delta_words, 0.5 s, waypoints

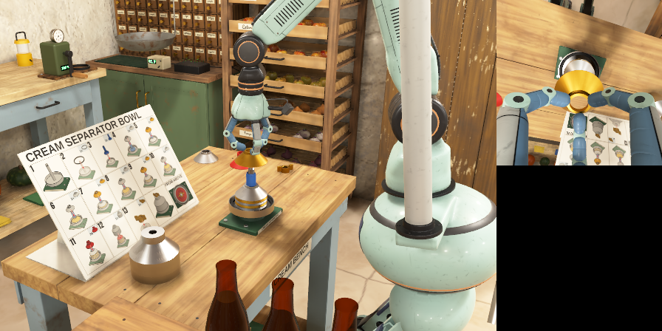R 5 469 1201, 0 100 0, -71 0 -71, 27, tips 0 -22 133, 19 11 133, -18 11 132. Base. Camera 1480, 0 39 92, 100 0 0

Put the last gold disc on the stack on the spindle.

R left 1 down 50 tipaway 0 close 14t500507496i492494495m509496495 B500500500
